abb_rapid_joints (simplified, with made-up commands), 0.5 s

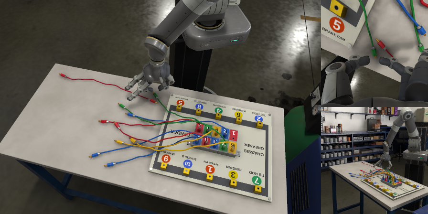R joints 4 38 -56 144 65 36 -45, 231 -278 48, 0 -5 -100, 4 -100 5, 22, tips 0 -24 158, 30 125 157, 0 22 160, -30 125 157. Torso joints 811. Base. Camera 910 -408 919, -55 12 -83, 22 97 0
MoveAbsJ [3.8,38.4,-56.4,144.1,64.7,35.7,-44.9], v10, fine, tool0;
g_MoveTo 22.3;
Set_thumb [0.0,-23.8,157.7];
Set_index [30.3,124.9,156.9];
Set_middle [0.0,21.8,160.0];
Set_ring [-30.3,124.7,156.8];
Set_torso [810.8];
Set_base [0.0,0.0,0.0];

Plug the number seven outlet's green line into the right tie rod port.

MoveAbsJ [4.5,39.2,-55.3,143.9,66.7,35.4,-45.5], v10, fine, tool0;
Set_thumb [0.0,-24.4,157.2];
Set_index [30.3,124.9,157.0];
Set_middle [0.0,21.9,159.9];
Set_ring [-30.3,125.2,156.7];
Set_base [0.1,0.0,0.0];
